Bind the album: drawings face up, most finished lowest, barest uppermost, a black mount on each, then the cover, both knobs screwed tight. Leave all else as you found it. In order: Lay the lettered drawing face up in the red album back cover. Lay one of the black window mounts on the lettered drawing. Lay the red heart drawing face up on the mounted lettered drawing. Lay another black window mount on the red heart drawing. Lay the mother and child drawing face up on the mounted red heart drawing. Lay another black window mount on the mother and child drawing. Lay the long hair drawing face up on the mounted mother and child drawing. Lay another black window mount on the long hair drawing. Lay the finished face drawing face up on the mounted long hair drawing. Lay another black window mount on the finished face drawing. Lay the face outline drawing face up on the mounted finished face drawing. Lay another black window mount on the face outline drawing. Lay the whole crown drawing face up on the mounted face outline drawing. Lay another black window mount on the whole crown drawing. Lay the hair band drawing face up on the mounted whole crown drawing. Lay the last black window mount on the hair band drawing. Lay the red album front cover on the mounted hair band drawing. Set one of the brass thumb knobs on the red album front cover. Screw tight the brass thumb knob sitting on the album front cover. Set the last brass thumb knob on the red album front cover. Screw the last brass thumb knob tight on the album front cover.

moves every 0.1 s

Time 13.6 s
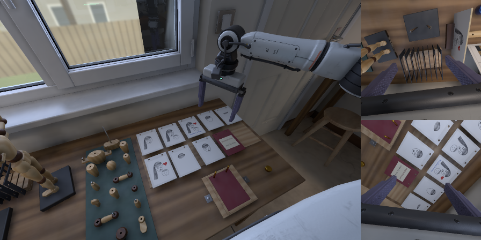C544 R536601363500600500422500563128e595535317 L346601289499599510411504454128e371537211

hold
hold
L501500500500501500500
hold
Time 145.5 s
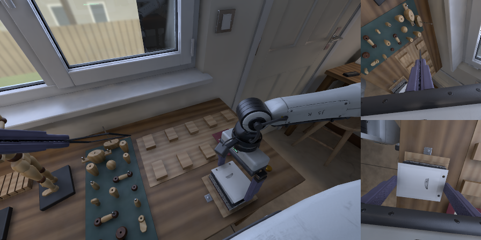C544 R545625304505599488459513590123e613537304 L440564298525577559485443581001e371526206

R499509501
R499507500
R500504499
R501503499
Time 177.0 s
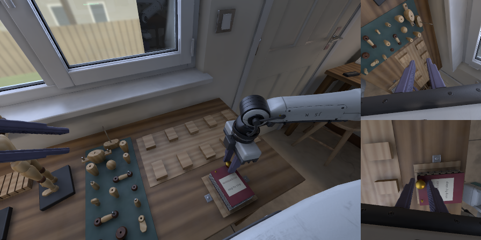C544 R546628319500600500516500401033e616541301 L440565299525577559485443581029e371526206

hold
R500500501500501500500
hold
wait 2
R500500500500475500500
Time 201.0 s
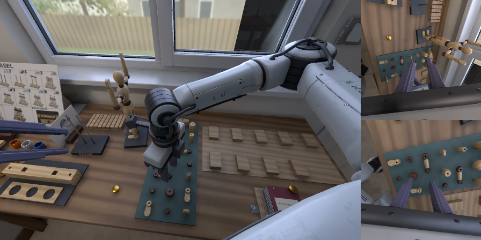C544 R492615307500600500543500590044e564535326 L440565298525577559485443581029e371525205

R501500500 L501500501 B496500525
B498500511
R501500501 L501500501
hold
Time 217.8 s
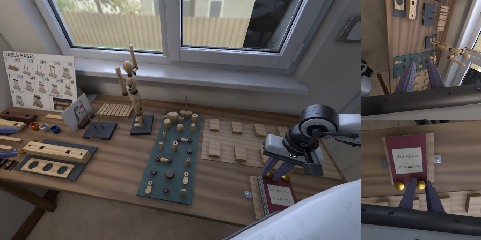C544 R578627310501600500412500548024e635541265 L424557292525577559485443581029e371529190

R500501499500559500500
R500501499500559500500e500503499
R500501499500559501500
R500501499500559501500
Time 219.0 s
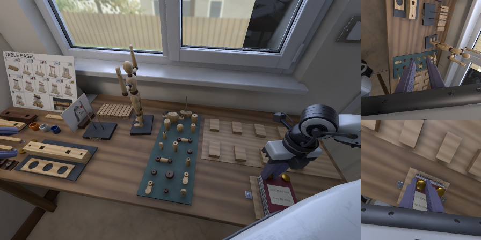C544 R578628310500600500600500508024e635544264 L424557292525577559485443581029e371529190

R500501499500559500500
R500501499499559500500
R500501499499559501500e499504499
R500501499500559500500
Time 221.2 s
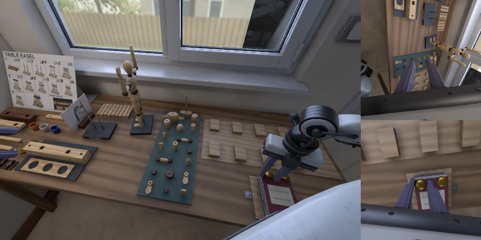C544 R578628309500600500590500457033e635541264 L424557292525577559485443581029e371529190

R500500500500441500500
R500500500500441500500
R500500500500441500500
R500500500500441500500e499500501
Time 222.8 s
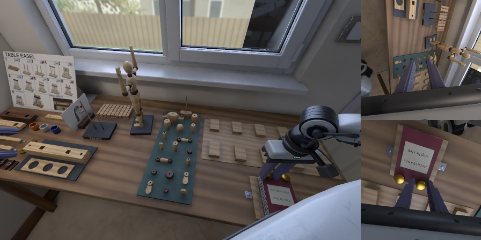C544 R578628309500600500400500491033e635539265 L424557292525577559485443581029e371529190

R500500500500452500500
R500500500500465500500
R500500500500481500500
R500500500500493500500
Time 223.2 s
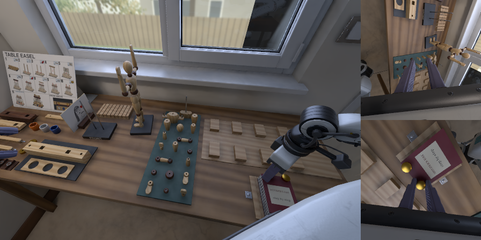C544 R578628309500600500418500443024e635538266 L424557292525577559485443581029e371529190

hold
hold
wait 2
R500500500500525500500
R500500500500550500500e499503499
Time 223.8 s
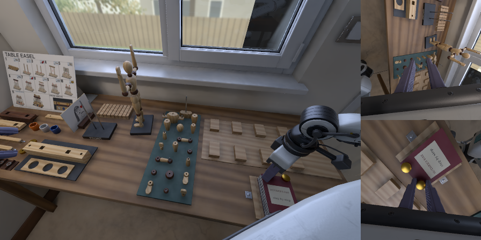C544 R578628309500600500412500453024e635538266 L424557292525577559485443581029e371529190

R500500500500558500500
R500500500500559500500
R500500500500559500500e500501499
R500500500500559500500
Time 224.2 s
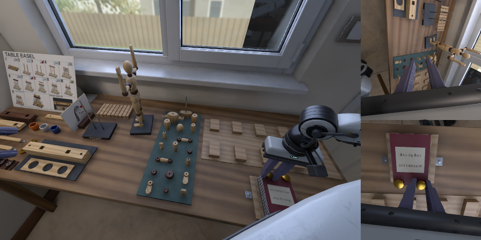C544 R578628309500600500408500538024e635539266 L424557292525577559485443581029e371529190

R500500500500559500500
R500500500500559500500e500502499
R500500500500559500500
R500500500500559500500
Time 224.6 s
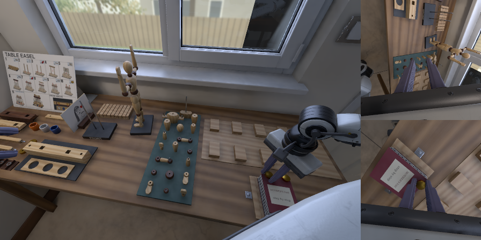C544 R577628309501600500471500596024e634540266 L424557292525577559485443581029e371529190

R500500499500559500500e501504496
R500500499500560500500
R500500499500560500500
R500500499500559500500
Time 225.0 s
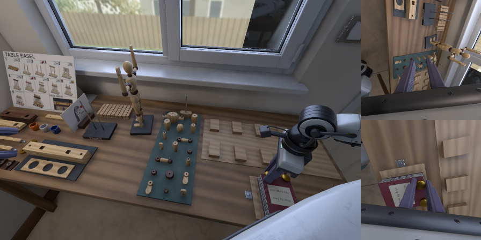C544 R577628309500600500557500582024e634540265 L424557292525577559485443581029e371529190

R500500499500559500500e500503498
R500500499500559500500
R501500499500559500500
R501500499500559500500e500503497
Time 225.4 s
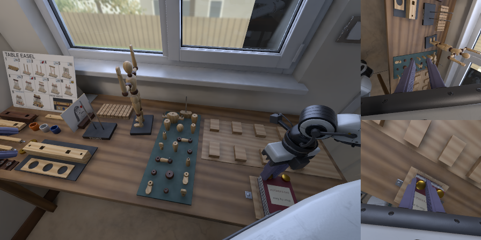C544 R577628310500600500600500508024e635541265 L424557292525577559485443581029e371529190

R500500499500559500500
R500500499500559500500
R500500499500559500500e500504498
R500500499500559500500
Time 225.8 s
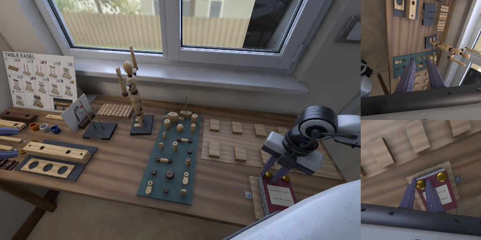C544 R578628309500600500569500427024e635542264 L424557292525577559485443581029e371529190

R500500499500559500500
R500500500500557500510
R500500500500548500509e500503499
R500500500500536500500
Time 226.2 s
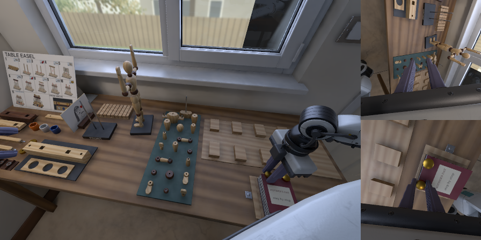C544 R578628309500600500494500400027e635543264 L424557292525577559485443581029e371529190

R500500500500519500500
R500500500500506500500
hold
hold
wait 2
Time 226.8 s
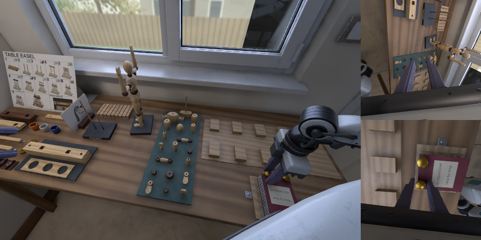C544 R578628309500600500477500403033e635543264 L424557292525577559485443581029e371529190

R500500500500475500500
R500500500500451500500e500499500
R500500500500442500500
R500500500500441500500
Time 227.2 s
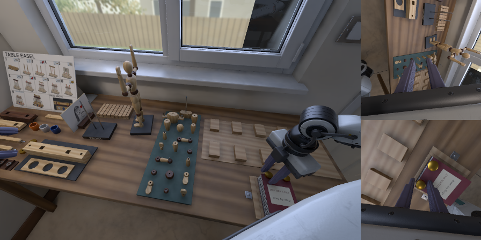C544 R578628309500600500534500406033e635543264 L424557292525577559485443581029e371529190

R500500500500441500500e500499500
R500500500500441500500
R500500500500441500500
R500500500500441500500e500498501
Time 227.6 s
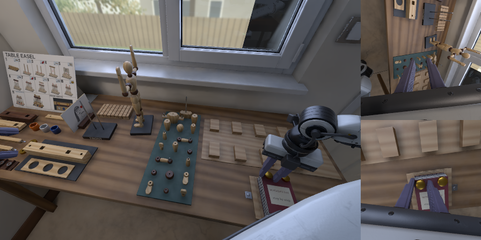C544 R578628309500600500594500467033e635542265 L424557292525577559485443581029e371529190

R500500500500441501500
R500500500500441500500
R500500500500441500500e499501501
R499500500500441500500
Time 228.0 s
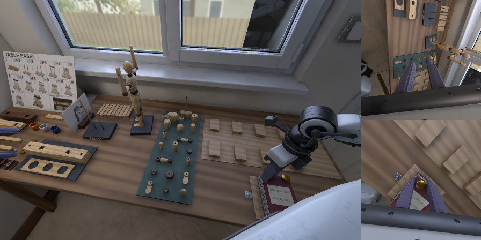C544 R578628309500600499585500553033e635541265 L424557292525577559485443581029e371529190

R500500500500441500500
R500500500500441500500
R500500500500441500500e500501499
R500500500500441500500
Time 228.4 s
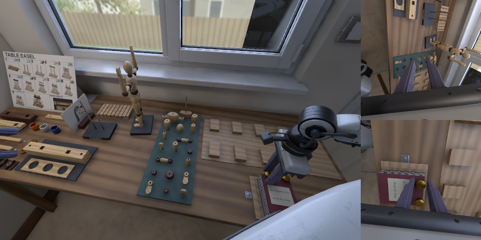C544 R578628309500600500512500599033e635540265 L424557292525577559485443581029e371529190

R500500500500441500500
R500500500500441500500
R500500500500441500500
R500500500500441500500e499500500
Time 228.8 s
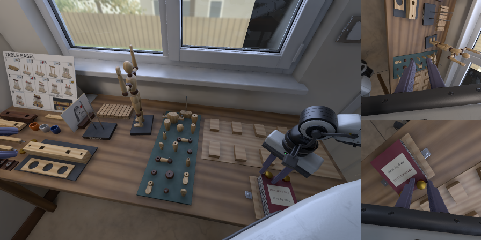C544 R578628309500600500431500572033e635539266 L424557292525577559485443581029e371529190

R500500500500441500500
R500500500500441500500
R500500500500441499500e500500500
R500500500500443499481
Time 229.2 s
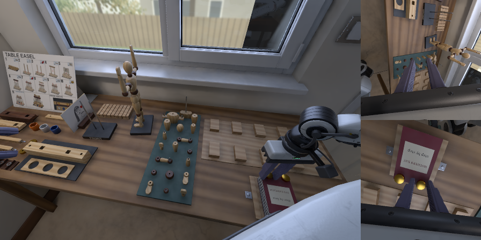C544 R577628309500600500400500491033e635539266 L424557292525577559485443581029e371529190

R500500500500452500500
R500500500500464500500
R501500500500481500500
R500500500500494500500
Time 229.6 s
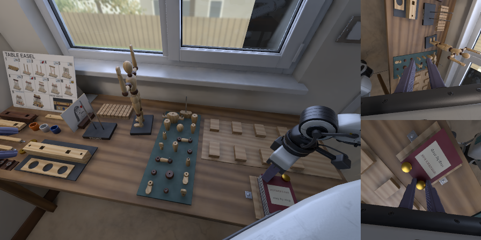C544 R578628309500600500418500442024e635538266 L424557292525577559485443581029e371529190

hold
hold
hold
hold
R500500500500524500500
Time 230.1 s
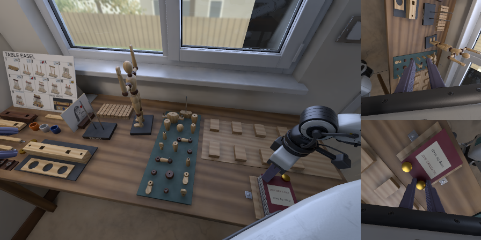C544 R578628309500600500417500444023e635538266 L424557292525577559485443581029e371529190

R500500500500549500500e500502498
R500500500500558500500
R500500500500559500500
R500500500500559500500e500503498
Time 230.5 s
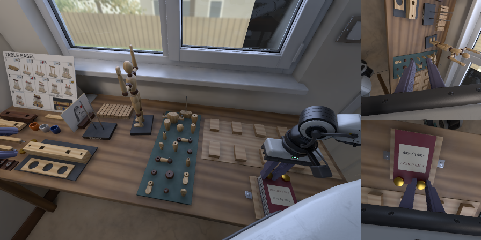C544 R577628309501600500404500527023e634538266 L424557292525577559485443581029e371529190

R500500500500559500500
R500500500500560500500
R500500500500560500500
R501500500500559500500e500503498
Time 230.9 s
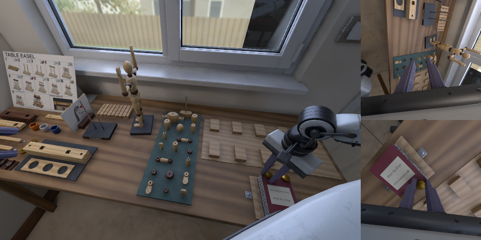C544 R577628309501600500461500592023e634539266 L424557292525577559485443581029e371529190

R501500500500559500500
R500500500500559500500
R500500499500559500500e499503499
R500500499500559500500
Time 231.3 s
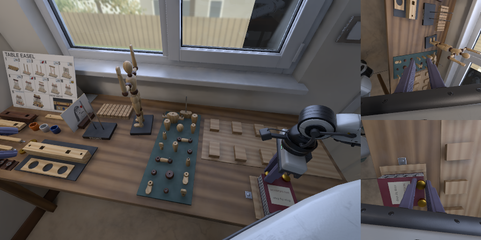C544 R578628309500600499547500588023e634540266 L424557292525577559485443581029e371529190

R500500499500559501500
R500500499500559500500e501502497
R500500499500559500500
R500500499500559500500
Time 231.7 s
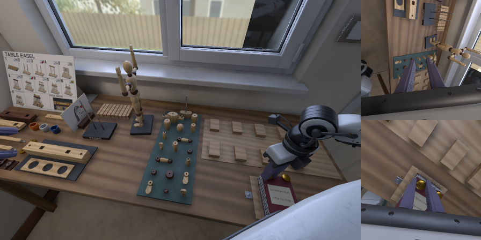C544 R578628309500600500598500519023e635541265 L424557292525577559485443581029e371529190

R500500499500559500500e499503499
R500500499499559500500
R500500500499559500500
R500500500500559500500e499503500
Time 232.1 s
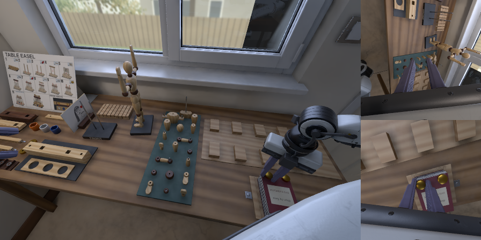C544 R578629309500600500577500436023e635542265 L424557292525577559485443581029e371529190

R500500500500559500500
R500500500500559500500
R500500500500558500510e500504498
R500500500500548500500
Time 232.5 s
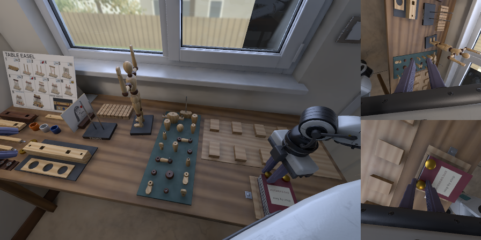C544 R578629309500600500501500400023e635543264 L424557292525577559485443581029e371529190

R500500500500535500500
R500500500500519500500
R500500500500507500500
hold
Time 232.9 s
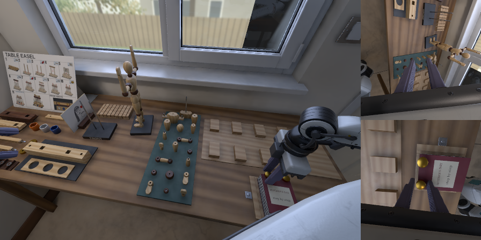C544 R578629309500600500476500403033e635543264 L424557292525577559485443581029e371529190

hold
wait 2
R500500500500475500500
R500500500500450500500e501499499
R500500500500441500500
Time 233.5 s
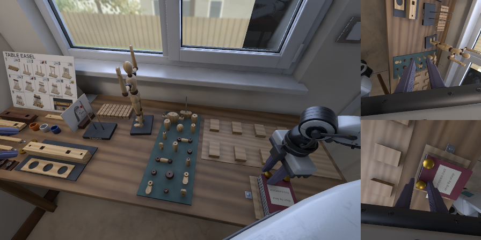C544 R578629309500600500513500401033e635543264 L424557292525577559485443581029e371529190

R500500500500441500500
R500500500500441500500e500500500
R500500500500441500500
R500500500500441500500
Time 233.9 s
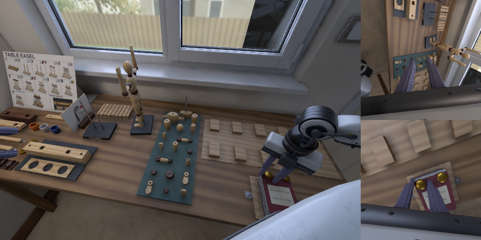C544 R578628309500600500585500447033e635542264 L424557292525577559485443581029e371529190

R500500500500441500500
R499500500500441500500e501499500
R500500500500441500500
R500500500500441500500
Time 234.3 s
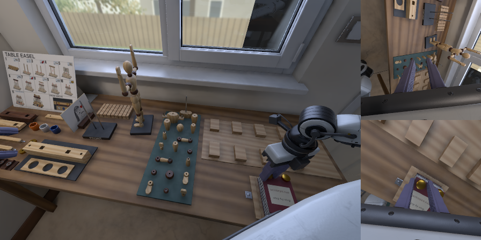C544 R578628309500600499594500533033e635541265 L424557292525577559485443581029e371529190

R500500500500441500500
R500500500500441500500e500500499
R500500500500441500500
R500500500500441500500
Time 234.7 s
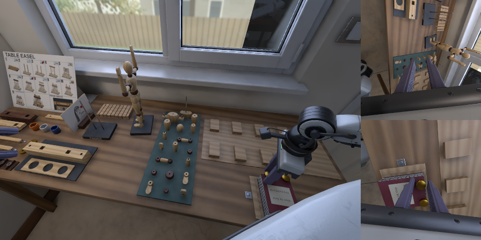C544 R578629309500600500534500594033e634540266 L424557292525577559485443581029e371529190

R500500500500441500500e500499500
R500500500500441500500
R500500500500441500500
R500500500499441500500e500500500
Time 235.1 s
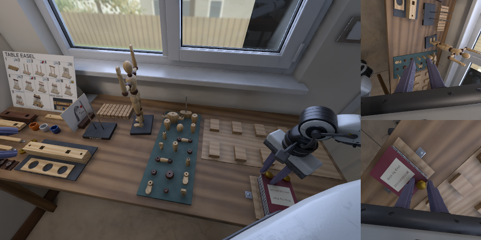C544 R578628309500600500448500585033e635539266 L424557292525577559485443581029e371529190

R500500500500441500500
R500500500500441500500
R500500500500441500500
R500500501500441500500e499499501
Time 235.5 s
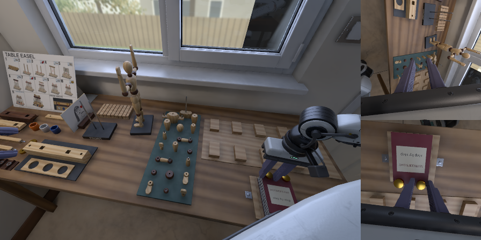C544 R578628309500600500401500513033e635538266 L424557292525577559485443581029e371529190

R500500500500443500480
R500500500500453500500
R500500500500465499500
R500500500500480499500
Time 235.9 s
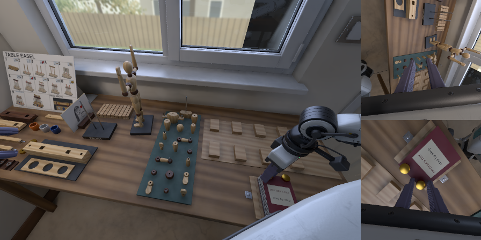C544 R578629309500600500416500446026e634538266 L424557292525577559485443581029e371529190

hold
hold
hold
hold
hold
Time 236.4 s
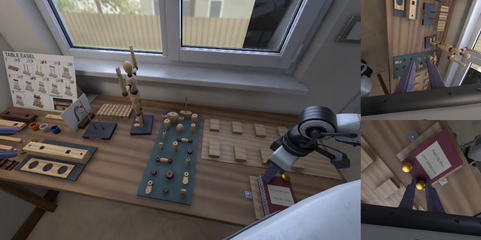C544 R578629309500600500420500441023e634538266 L424557292525577559485443581029e371529190

R500500500500525500500e500504496
R500500500500550500500
R500500500500558500500
R500500500500558500500
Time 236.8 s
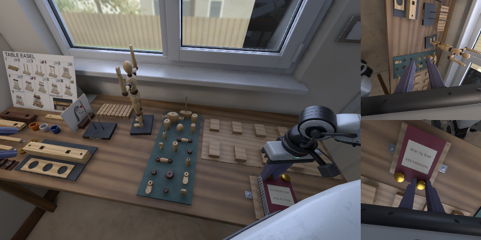C544 R578628309500600500400500506023e634539266 L424557292525577559485443581029e371529190

R500500500500559500500e500502498
R500500500500559500500
R500500500500559500500
R500500500500560500500e500503498
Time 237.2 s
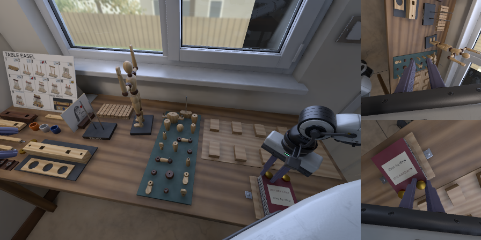C544 R578629309500600500441500581023e634539266 L424557292525577559485443581029e371529190

R500500500500560500500
R500500500500559500500
R500500500500559500500
R500500500500559500500e500502498
